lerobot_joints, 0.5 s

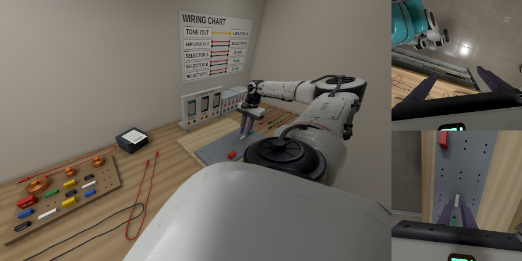R joints 71 119 -88 75 -78 78 -107, 121 -745 922, 0 0 -100, 89 -46 0, 26. L joints 144 77 -101 126 125 -115 55, 270 330 1143, 0 0 -100, 0 100 0, 128. Torso joints 371. Base. Head -64 35. Camera 108 -79 1358, 36 -74 -57, -90 -44 0
{"right_j1.pos": 71.3, "right_j2.pos": 118.5, "right_j3.pos": -88.5, "right_j4.pos": 74.9, "right_j5.pos": -77.6, "right_j6.pos": 78.1, "right_j7.pos": -107.2, "right_grip.pos": 20, "left_j1.pos": 143.5, "left_j2.pos": 77.4, "left_j3.pos": -101.5, "left_j4.pos": 125.7, "left_j5.pos": 125.2, "left_j6.pos": -115.3, "left_j7.pos": 55.1, "left_grip.pos": 100, "t1.pos": 371.4, "forward.pos": 0.0, "left.pos": 0.0, "turn_left.pos": 0.0, "pan.pos": -64.2, "tilt.pos": 34.8}

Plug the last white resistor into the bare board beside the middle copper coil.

{"right_j1.pos": 73.7, "right_j2.pos": 117.5, "right_j3.pos": -93.4, "right_j4.pos": 74.5, "right_j5.pos": -77.9, "right_j6.pos": 74.9, "right_j7.pos": -107.2, "right_grip.pos": 20, "left_j1.pos": 143.5, "left_j2.pos": 77.4, "left_j3.pos": -101.5, "left_j4.pos": 125.6, "left_j5.pos": 125.2, "left_j6.pos": -115.3, "left_j7.pos": 55.2, "left_grip.pos": 100, "t1.pos": 371.3, "forward.pos": -0.1, "left.pos": 0.0, "turn_left.pos": 0.0, "pan.pos": -64.1, "tilt.pos": 34.8}
